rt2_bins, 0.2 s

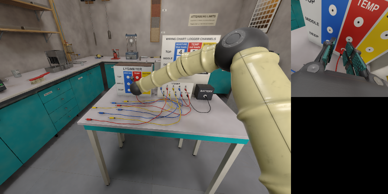R 954 181 968, 90 25 -36, 27 -96 0, 31. Base. Camera 141 8 1319, 88 9 -47, 10 -99 0

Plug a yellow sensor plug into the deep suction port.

0 119 142 130 127 128 182 177 128 128 128
